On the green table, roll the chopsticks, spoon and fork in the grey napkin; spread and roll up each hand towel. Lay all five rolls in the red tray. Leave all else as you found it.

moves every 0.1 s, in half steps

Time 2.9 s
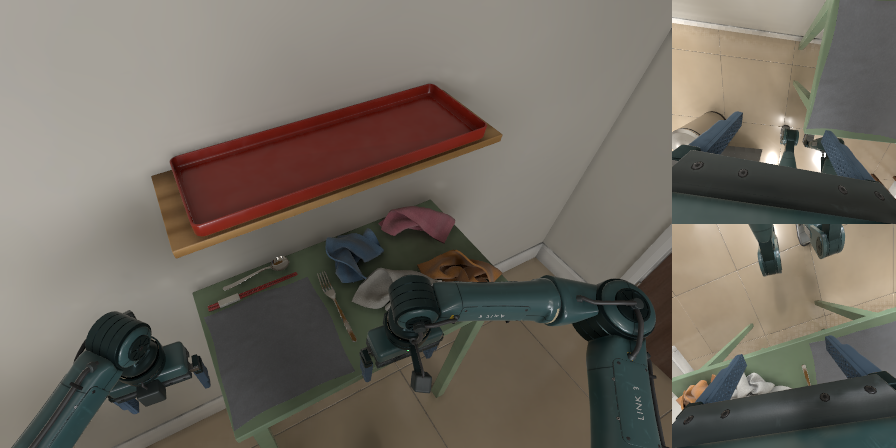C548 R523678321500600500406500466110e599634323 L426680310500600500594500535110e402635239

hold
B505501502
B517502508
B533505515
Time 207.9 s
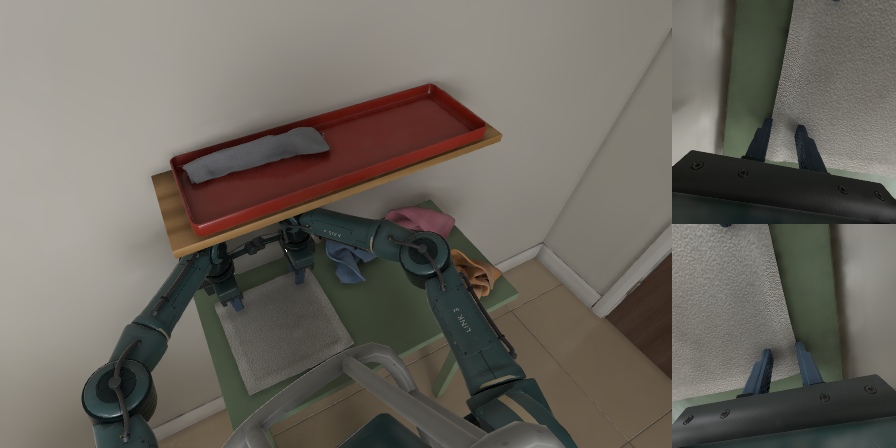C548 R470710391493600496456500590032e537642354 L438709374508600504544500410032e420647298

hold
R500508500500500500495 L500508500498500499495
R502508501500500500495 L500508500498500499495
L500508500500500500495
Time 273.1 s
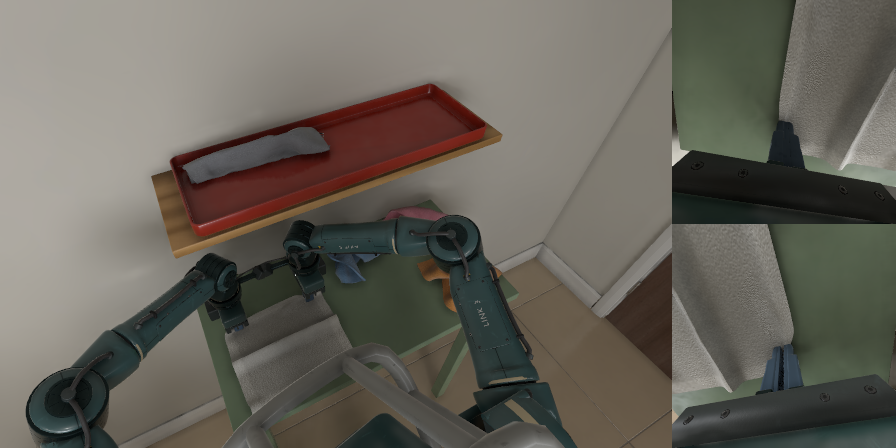C548 R479710376500600499456501590003e548633355 L441709357500600500544500410000e411636291

L500498500498500499510
L499490502497500498536
L497488505494500498500
L498490506
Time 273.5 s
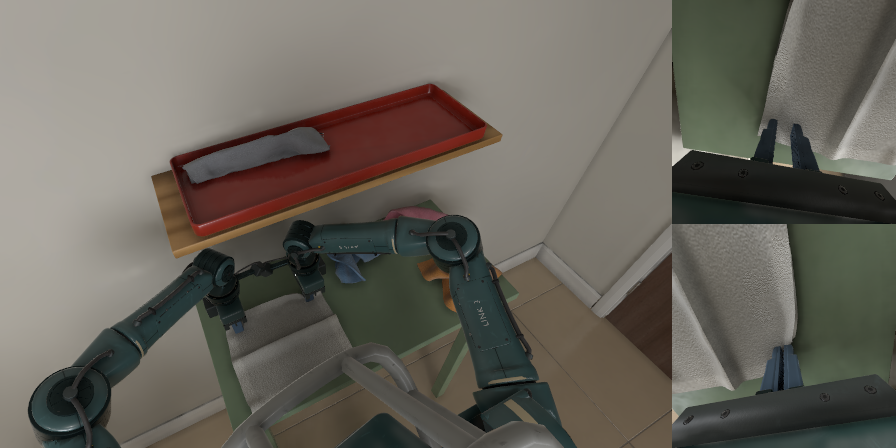C548 R479710376500600499456501590003e548633355 L441708358501600497544497410025e412636291

L498492506497500498500
L495494507497500498500
L497496505
hold
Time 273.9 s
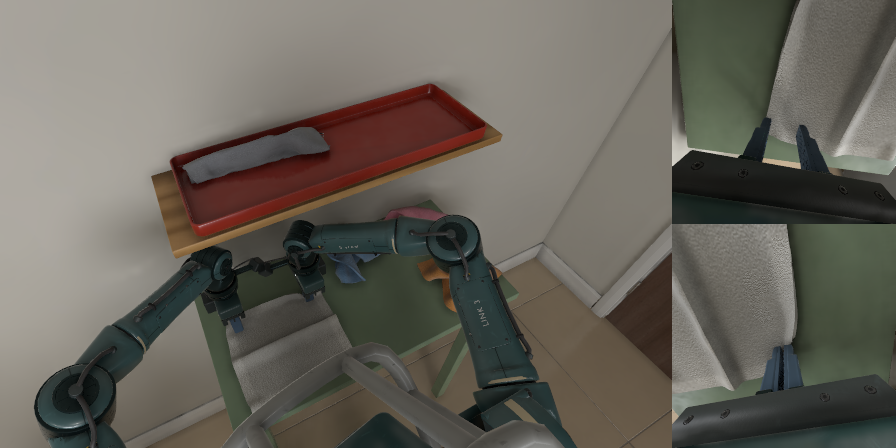C548 R479710376500600499456501590003e548633355 L441706359502600496544495410036e413637292

hold
hold
L493506514500500500496
L486510527
L491512520
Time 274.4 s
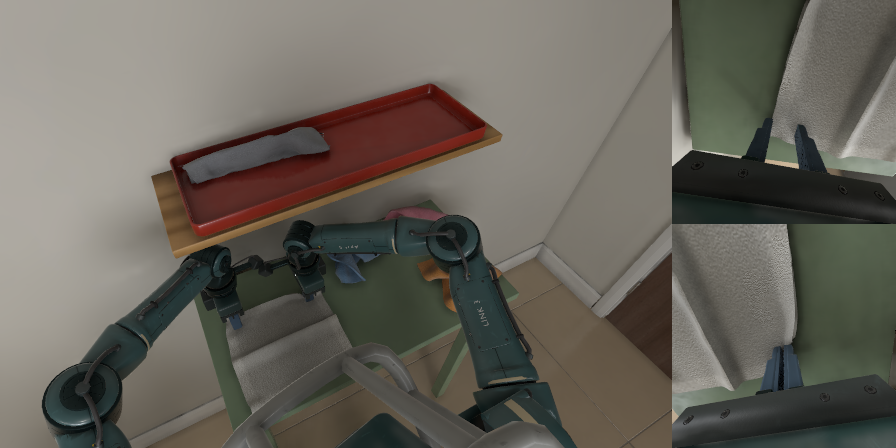C548 R479710376500600499456501590003e548633355 L440707361502600496544495410032e415638294

L497512508
L499512502
L499512502
hold
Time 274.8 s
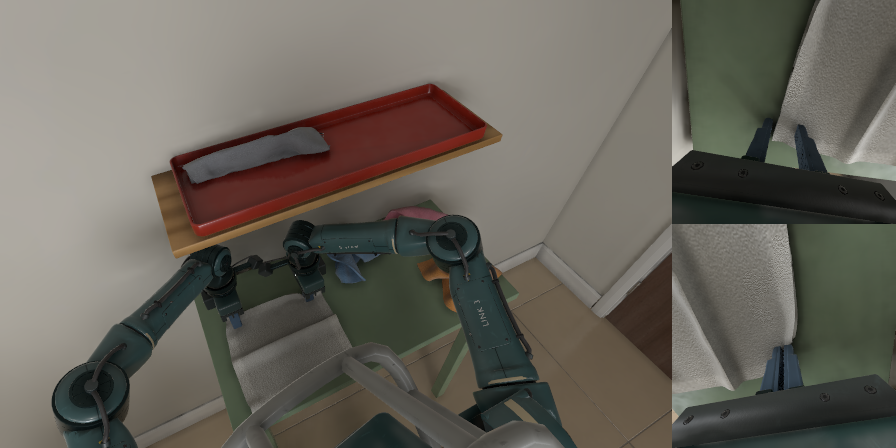C548 R479710376500600499456501590003e548633355 L439710362503600496544495410032e415640294

L500504500
hold
hold
L500502500500500500494
L501502498502500501488
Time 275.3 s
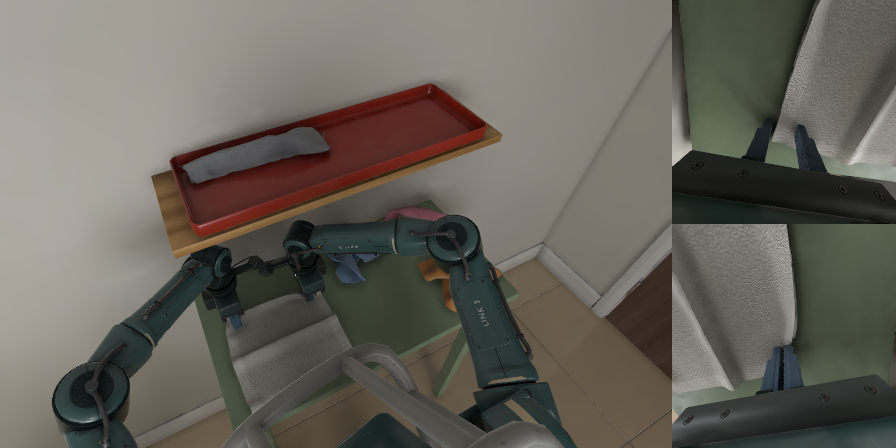C548 R479710376500600499456501590003e548633355 L439710362502600496544495410029e415640294

hold
L499504497503500502493
L499504497503500502500e496488495
L499504497
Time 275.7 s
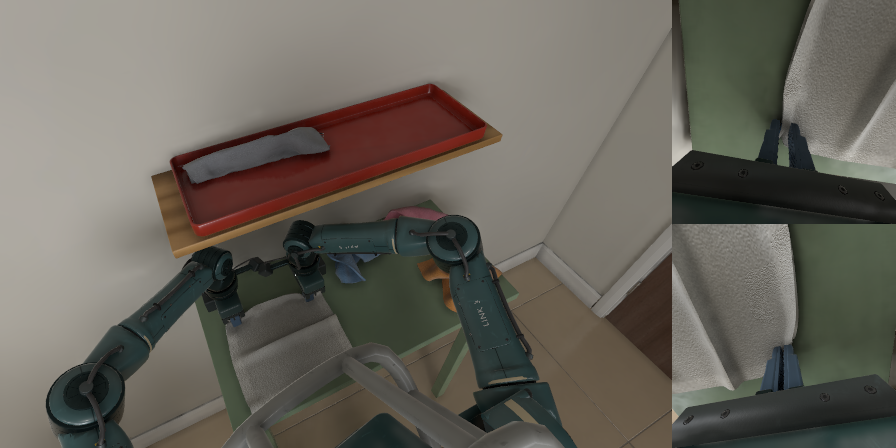C548 R479710376500600499456501590003e548633355 L439710362501600498544498410014e414639293

L501504498
L501504498500500500500
hold
hold
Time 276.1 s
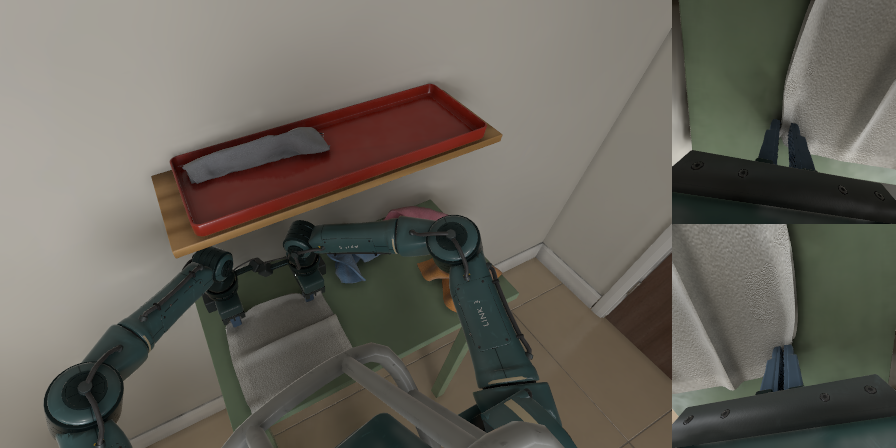C548 R479710376500600499456501590003e548633355 L439710362501600499544498410013e414638293

L500504500500500500496
hold
L500504500500500500497
hold
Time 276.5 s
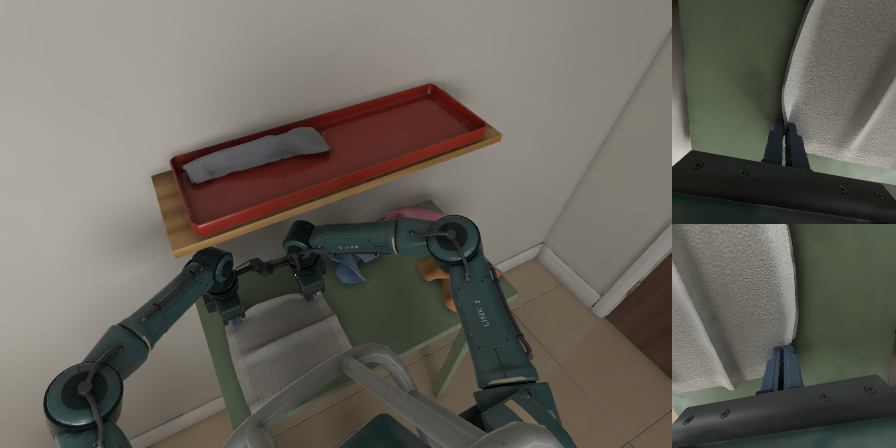C548 R479710376500600499456501590003e548633355 L439710362501600499544498410006e414638293

L497504501500500500497
hold
hold
hold
R498498506 L498498503502500501500
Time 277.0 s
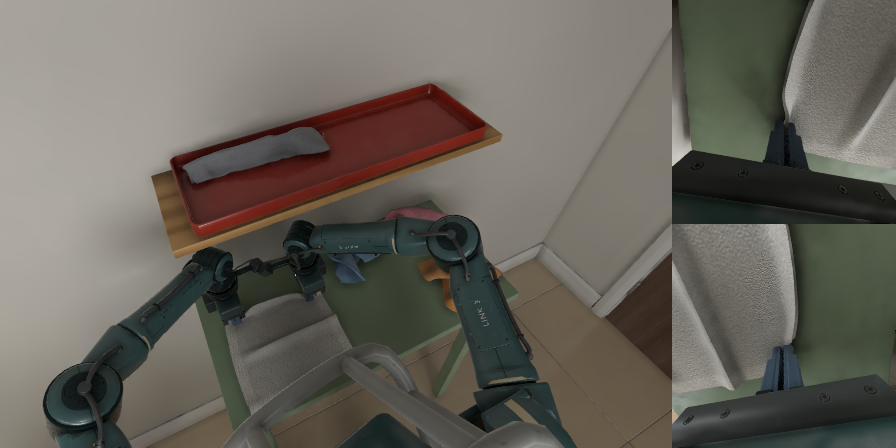C548 R479710376500600499456501590003e548633355 L439710362501600499544498410003e414638293

R495492514503500499500 L497492505503500502504
R491492520 L495492507
R489494524 L497494508
R487496525 L496498509
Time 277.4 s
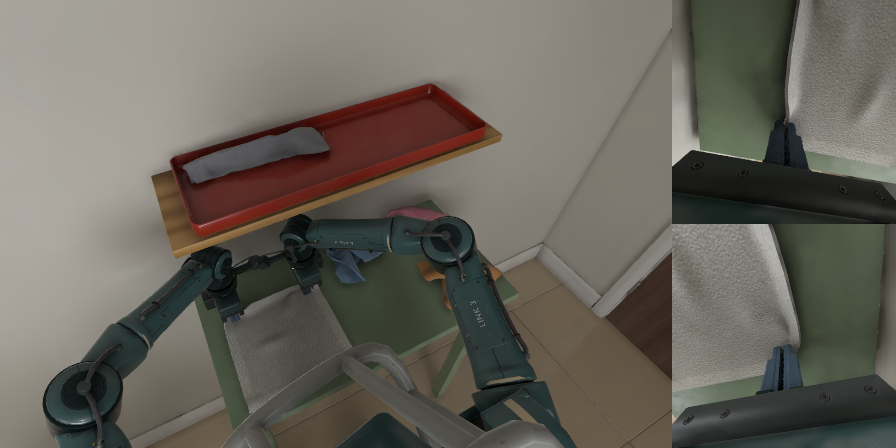C548 R477709381500600500456500590003e545634355 L439708363500600500544500410004e414637293

R489498524 L496498509
R493498514
hold
hold
hold
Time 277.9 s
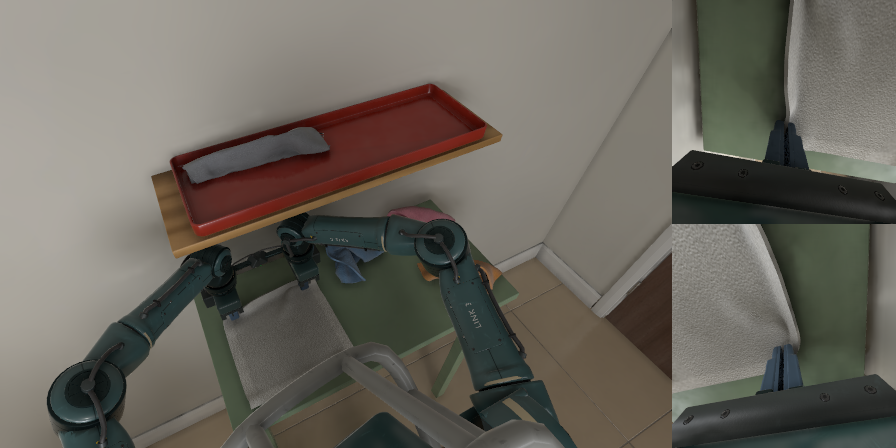C548 R475708383500600501456500590003e543635354 L438708364500600500544500410004e415638294

R501498503497500501511
R498496506496500499529
R495486511493500495500
R491480516493500495500
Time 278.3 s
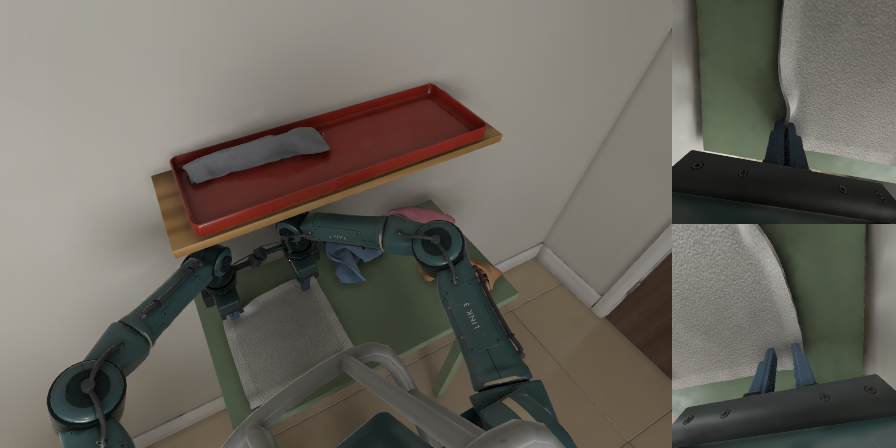C548 R475707385502600498456503590026e541636354 L438708364500600500544500410004e415638294

R492486519
R498498518498500499500
R500502510
hold
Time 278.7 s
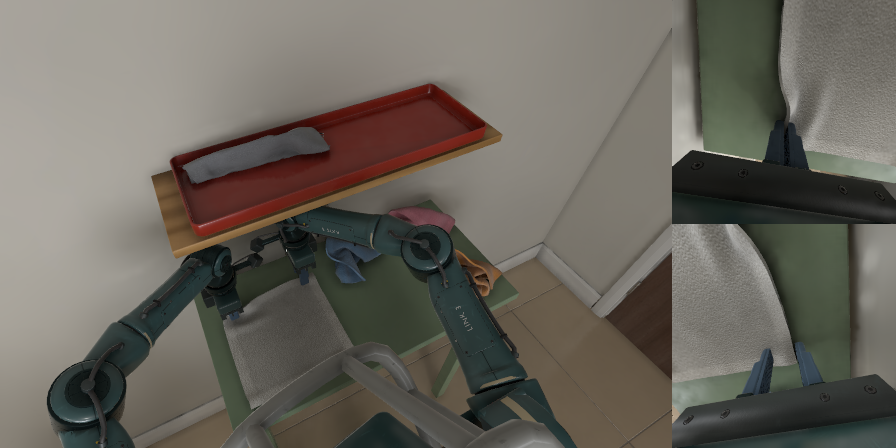C548 R474705388503600495456505590032e537637353 L438708364500600500544500410004e415638294

hold
R499512504498500499500
R498522506495500497500
R498522503
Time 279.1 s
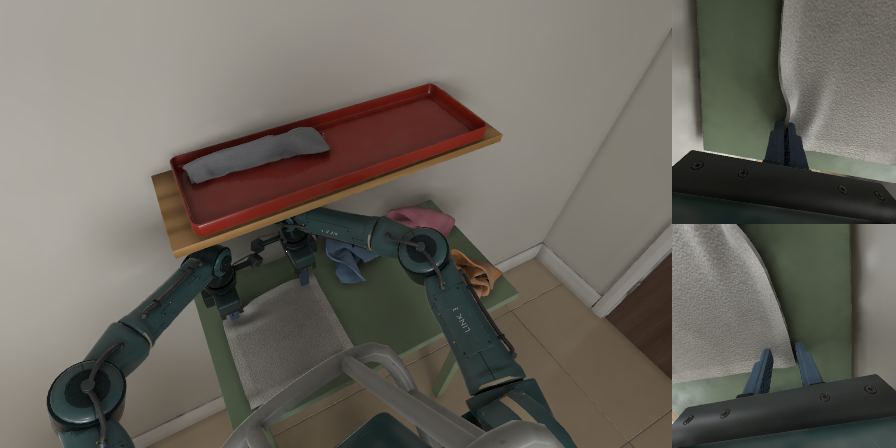C548 R474708389504600494456507590032e535640353 L438708364500600500544500410004e415638294

R497514501
R500510500
R500510500
hold
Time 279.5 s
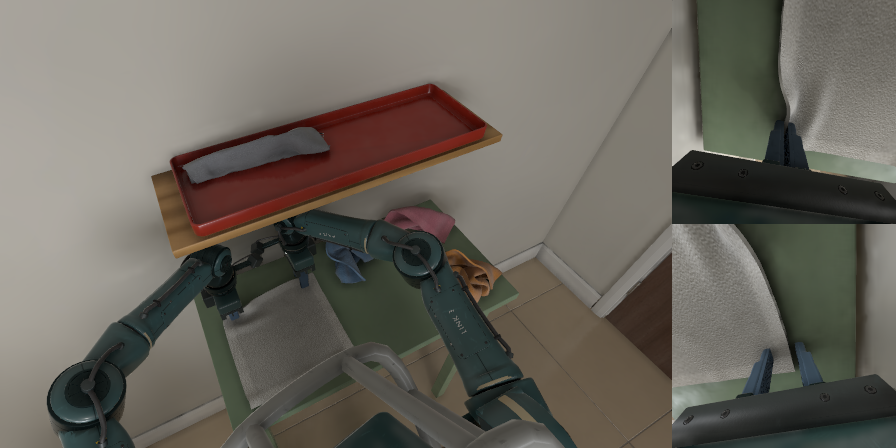C548 R474710389504600493456508590032e534641353 L438708364500600500544500410004e415638294

hold
hold
R501502498500500500494
R502502497502500501488
R503502495
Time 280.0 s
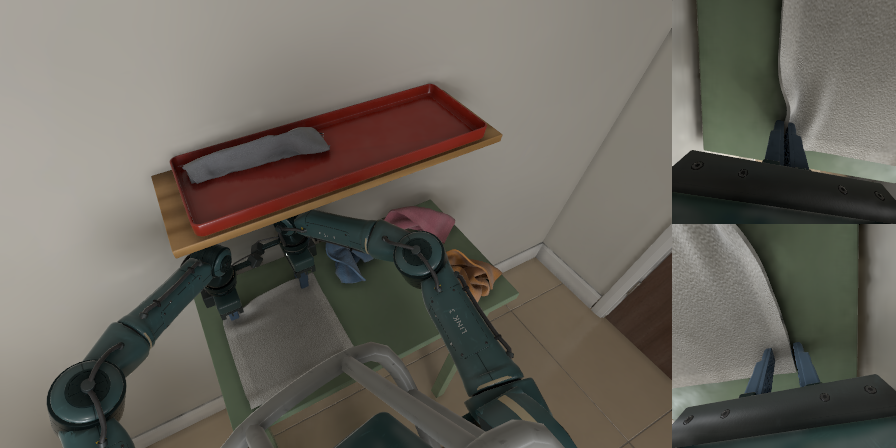C548 R474710388504600494456507590023e535641353 L438708364500600500544500410004e415638294

R502502497500500500490
R503502495500500500500
hold
R502504497
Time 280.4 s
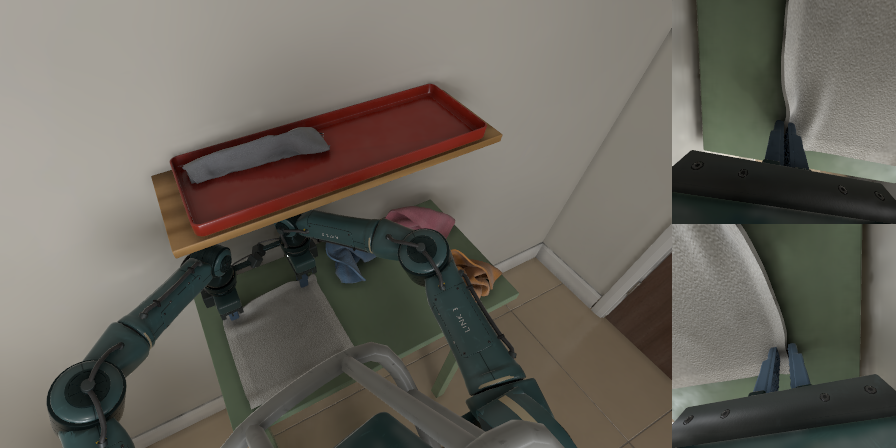C548 R474710387503600494456507590014e537640353 L438708364500600500544500410004e415638294

hold
hold
hold
R502502497503500502496
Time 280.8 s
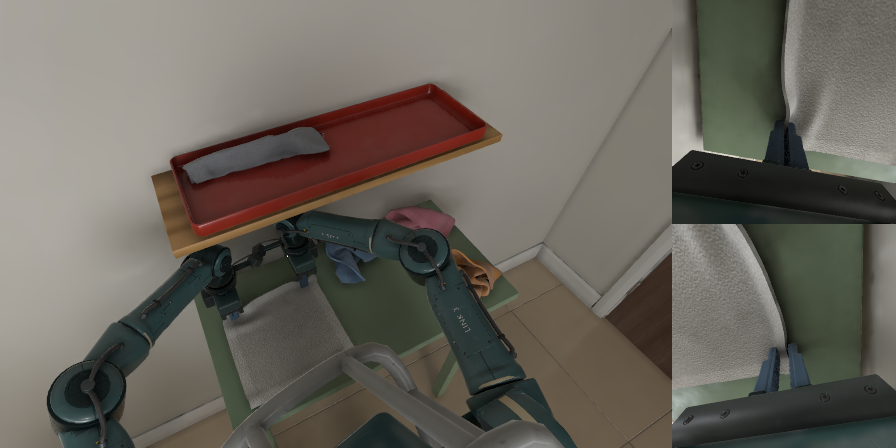C548 R474710387503600494456506590014e537640353 L438708364500600500544500410004e415638294

R503502495505500503500
R503502495503500502496
R501502498502500501497
hold
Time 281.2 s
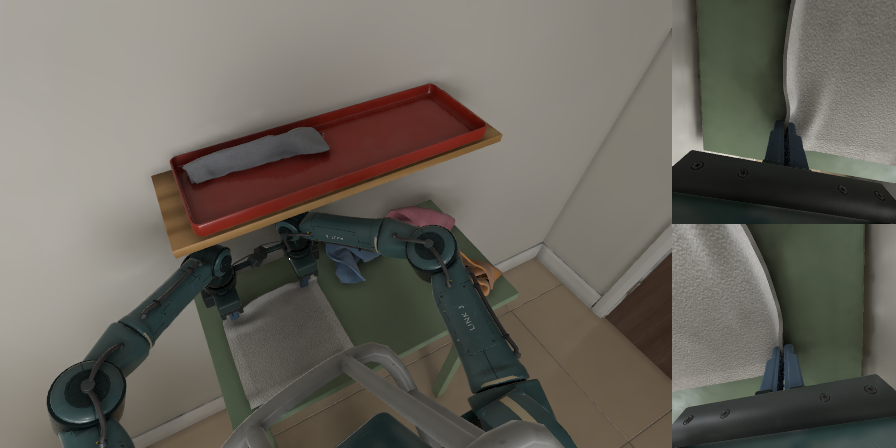C548 R475710386501600497456503590004e540639354 L438708364500600500544500410004e415638294

R500504500500500500497
hold
hold
R502492497508500503500 L500494500505498503500
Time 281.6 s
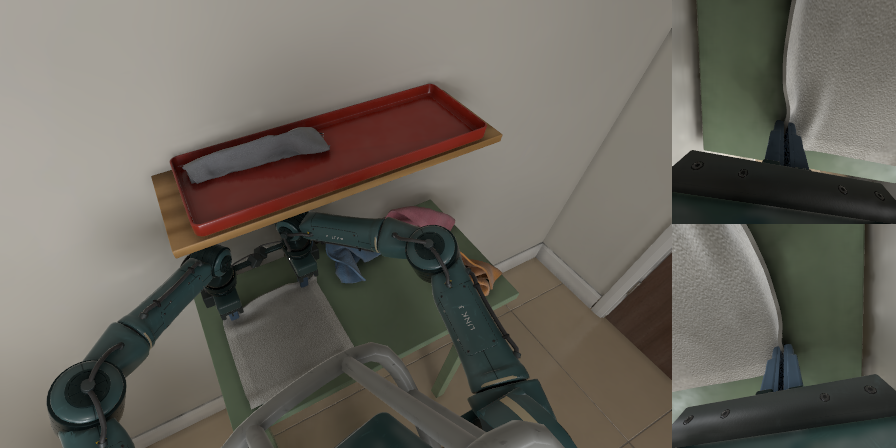C548 R475710386502600497456503590003e540639354 L438708364500600500544500410004e415638294

R504482491517500507500 L500488500513498506500
R505474489519500511504 L499484497514500507500
R505474486519500511500e538456497 L502484494516500509500
R513474475525500513500 L511482481524500511500
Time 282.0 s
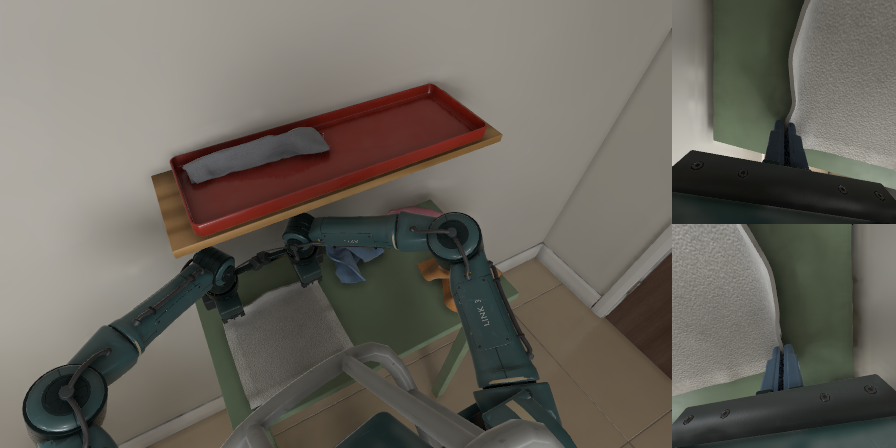C548 R476705384494599512457486589003e547631354 L439705363494599512544514411004e412633290

R520476460531500514500 L518480464530500513500
R522492454533500515500 L523490455533500515500e478448461
R519510455530498516500 L522508457530500516500
R515518464521498512500 L518518466521500512500
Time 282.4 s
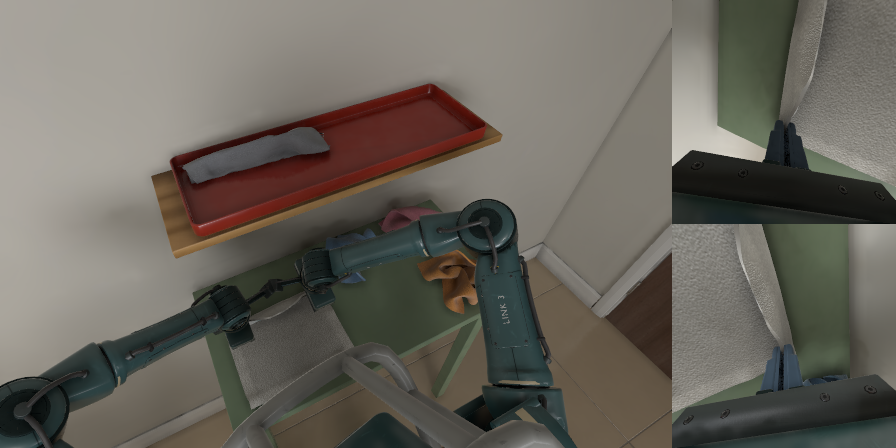C548 R481704374483592535459461582003e557621352 L443704354483592535541539417003e407623283

R511516476514500507500e515506503 L513518477514500507500
R507516483511500505500e512518508 L509516484511500505500
R506516485509500504500e510518507 L507516486509500504500
R504510491505500503500e505510503 L507510490
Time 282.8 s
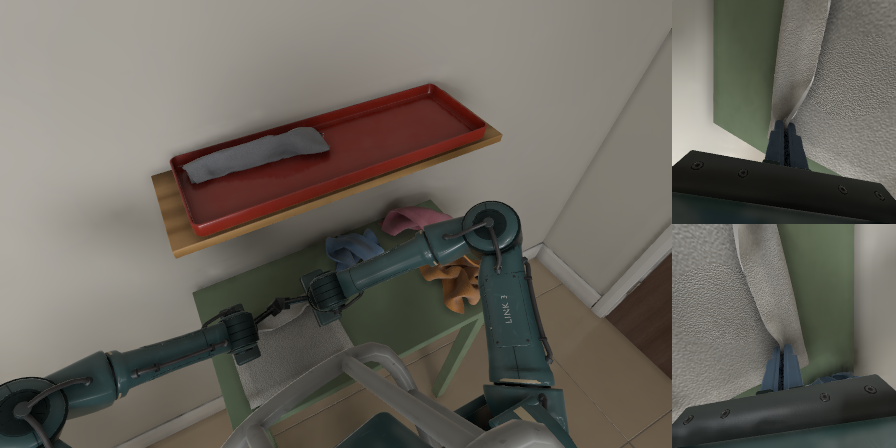C548 R482708371480589542461454579003e560623353 L445707350480589542539547421003e407623282

L502504497502500501500
hold
hold
R501496498500500500517 L501496498500500500517
R502494497 L502494497
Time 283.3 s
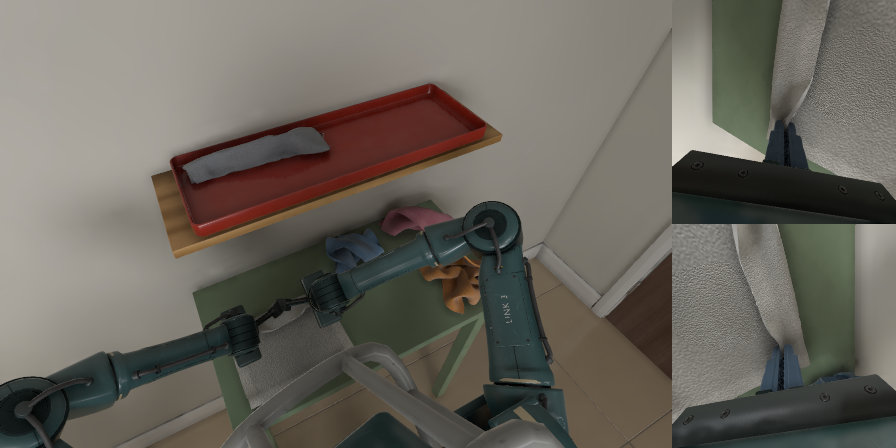C548 R482708371479589542461453579008e561623353 L445707350479588542539547421008e407623282

R502492497 L501492496
R503490495498500499511 L502490494498500499511
R509476484488500492500 L509476484487500494500
R515464471477500487500 L515462471476500489500
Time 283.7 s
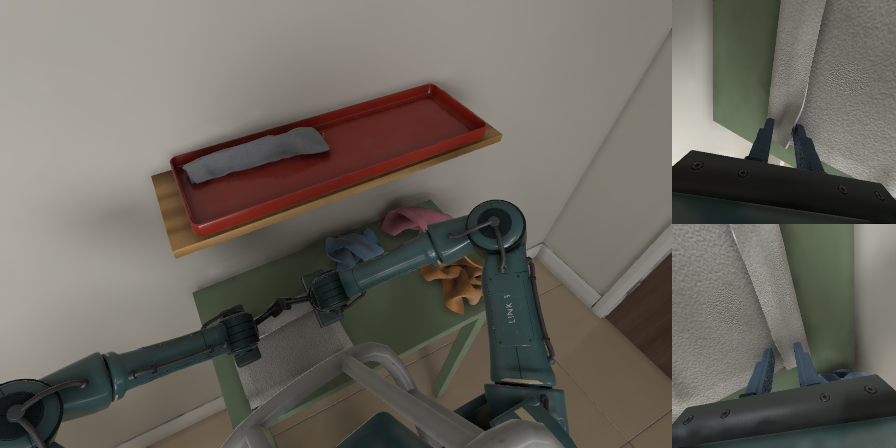C548 R484705369481590539460457581028e562621352 L446704348481590539540543419028e407621281

R510470478481500492500 L512470479482500490500
R504490491 L506490492
R498500499498500499500 L500502500498500499500
hold
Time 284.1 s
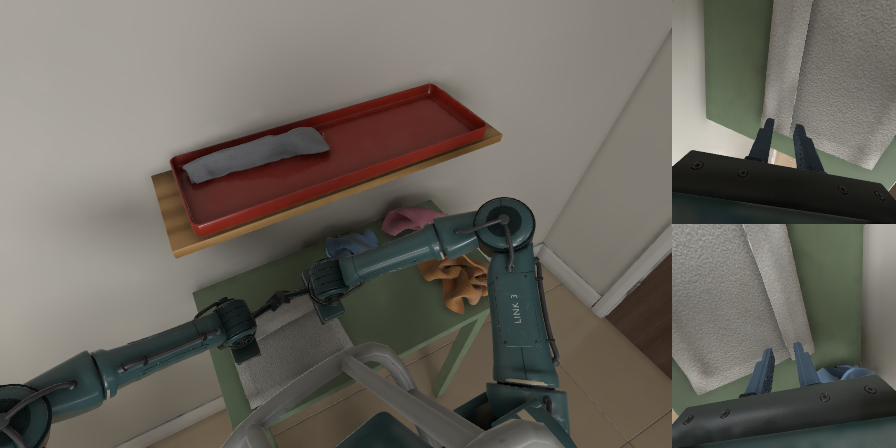C548 R485701366485594531458466584028e563620352 L447700345485594531542535416028e406620279

R500500500 L500500500
R503502495498500499503 L503500495498500499503
R514502473489500495500 L515500474489500495500e501494498
R525500449480500491500 L528500452480500491500e501492496
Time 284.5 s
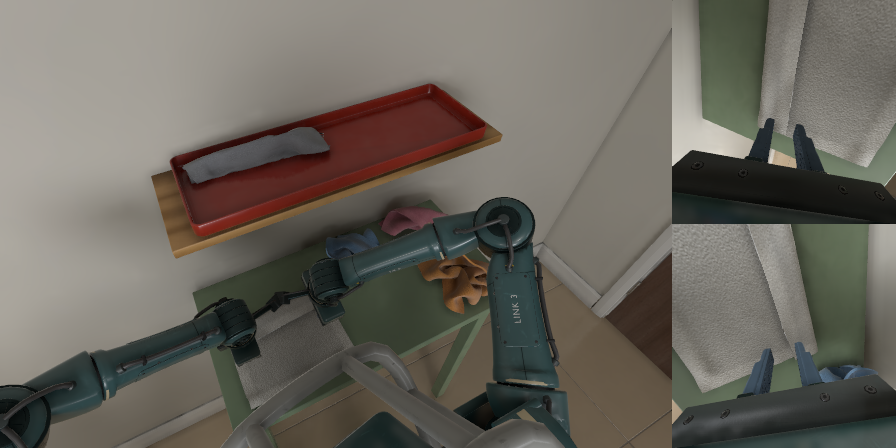C548 R486701363487595528458469585031e563619352 L448701343487595528542531415028e406619279

R533498438476500489500 L535498442476500489500
R533500438476500489500 L536500440475500487500
R530508443479500488500 L531510444476500489500
R527518446481500489500 L527518446482500490500
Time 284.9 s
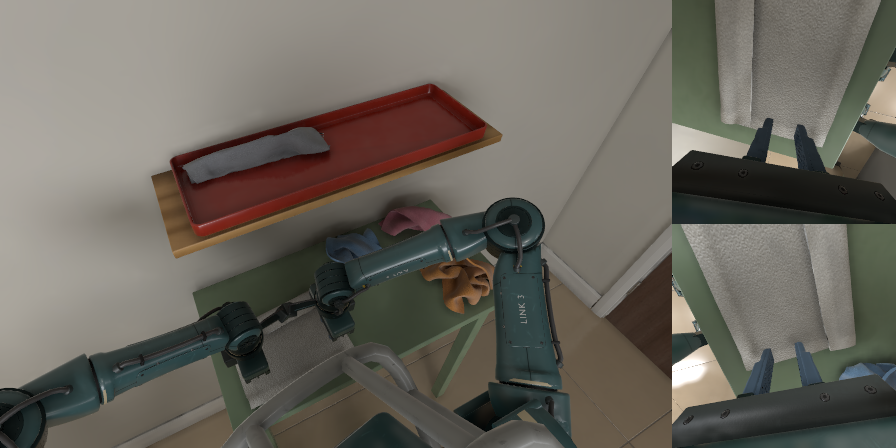C548 R493701350495599511456487589031e566620351 L456701331495599511544512411031e405620279

R525522449482500490500e501506503 L525522449484500491500e494508501
R523520453484500491500e501504503 L524520454484500491500e498508503
R513512470491500496500 L515512471489500495500
L505504489
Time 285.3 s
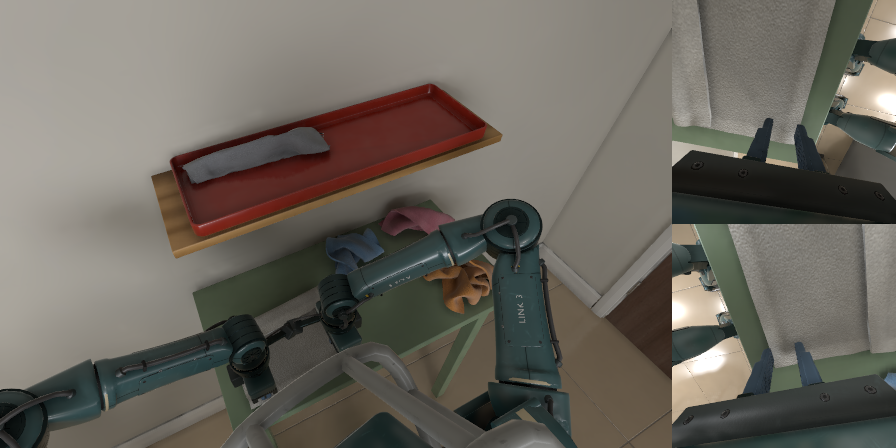C548 R497705341500600501456499590031e566621352 L460705321500600500544500410031e404622279

hold
hold
R505512493508500503500 L504512491508500503500
R507522486513500506500 L511522481513500506500
